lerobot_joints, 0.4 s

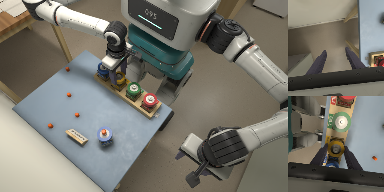R joints 87 22 -89 129 -93 92 -166, 276 -46 103, 0 0 -100, 100 5 0, 56. L joints 95 72 -84 105 -85 100 -147, 420 385 179, 0 0 -100, 0 -100 0, 68. Torso joints 347. Base. Camera 608 272 800, -42 -22 -88, -60 79 9
{"right_j1.pos": 86.6, "right_j2.pos": 22.0, "right_j3.pos": -89.1, "right_j4.pos": 129.1, "right_j5.pos": -92.7, "right_j6.pos": 91.6, "right_j7.pos": -165.8, "right_grip.pos": 44, "left_j1.pos": 95.3, "left_j2.pos": 72.4, "left_j3.pos": -84.2, "left_j4.pos": 104.9, "left_j5.pos": -85.4, "left_j6.pos": 99.9, "left_j7.pos": -147.0, "left_grip.pos": 53, "t1.pos": 346.9, "forward.pos": 0.0, "left.pos": 0.0, "turn_left.pos": 0.0}

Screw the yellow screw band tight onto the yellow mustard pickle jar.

{"right_j1.pos": 86.1, "right_j2.pos": 22.1, "right_j3.pos": -88.7, "right_j4.pos": 129.5, "right_j5.pos": -93.0, "right_j6.pos": 92.1, "right_j7.pos": -142.6, "right_grip.pos": 36, "left_j1.pos": 95.3, "left_j2.pos": 72.4, "left_j3.pos": -84.2, "left_j4.pos": 105.0, "left_j5.pos": -85.4, "left_j6.pos": 99.9, "left_j7.pos": -146.9, "left_grip.pos": 53, "t1.pos": 346.9, "forward.pos": 0.0, "left.pos": 0.0, "turn_left.pos": 0.0}
